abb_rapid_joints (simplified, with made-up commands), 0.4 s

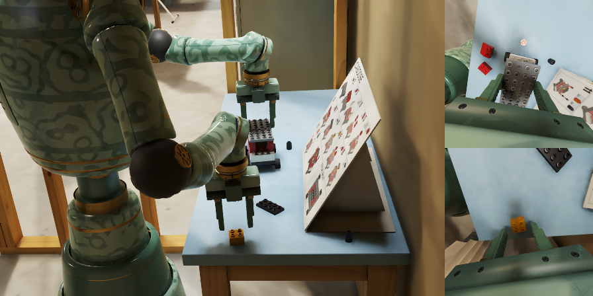R joints -4 50 -39 123 60 -98 9, 234 -264 788, 1 0 -100, 94 -33 1, 50. L joints 44 11 -56 79 78 -118 -21, 457 72 845, -1 1 -100, 94 -35 -1, 63. Torso joints 399. Base. Camera -141 -1210 1440, 32 85 -42, 92 -39 -8
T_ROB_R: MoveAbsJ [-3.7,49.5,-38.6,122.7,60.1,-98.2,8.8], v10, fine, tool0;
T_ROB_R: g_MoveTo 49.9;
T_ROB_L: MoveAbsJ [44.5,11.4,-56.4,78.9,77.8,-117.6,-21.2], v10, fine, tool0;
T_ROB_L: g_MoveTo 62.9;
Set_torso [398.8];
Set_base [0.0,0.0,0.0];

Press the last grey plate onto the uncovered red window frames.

T_ROB_R: MoveAbsJ [-3.4,49.4,-38.6,122.5,60.5,-98.5,8.8], v10, fine, tool0;
T_ROB_L: MoveAbsJ [43.9,11.1,-56.6,77.2,75.8,-115.0,-23.3], v20, fine, tool0;
T_ROB_L: g_MoveTo 53.0;
Set_base [0.0,-0.1,0.0];
